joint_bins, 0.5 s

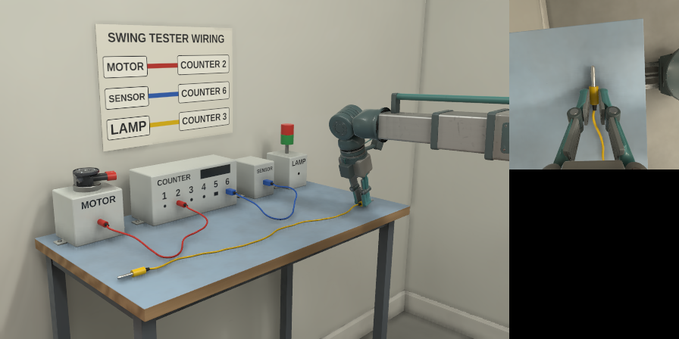R joints -4 88 97 116 -20 -90 97, 718 -28 24, -1 -34 -94, -100 4 0, 13. Torso joints 571. Base. Camera -83 1112 426, 71 -66 -23, -68 -73 0

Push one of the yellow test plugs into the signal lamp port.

129 140 125 125 129 137 67 0 128 128 128 128
